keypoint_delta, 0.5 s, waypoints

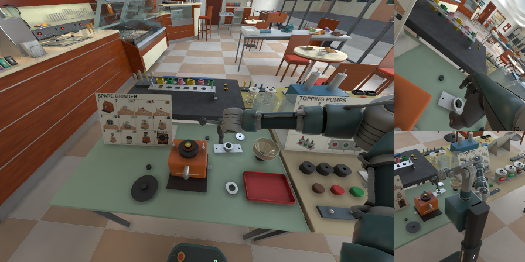R 111 486 430, -1 100 0, 9 1 100, 39, tips 15 10 120, 15 85 122, 6 43 74, -10 40 66, -21 39 59. Base. Head 6 46. Camera 635, 0 72 69, 100 0 0

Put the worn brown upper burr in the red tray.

R424425461501500495502500504t500498498i500500496m501500500r500500501l500500501
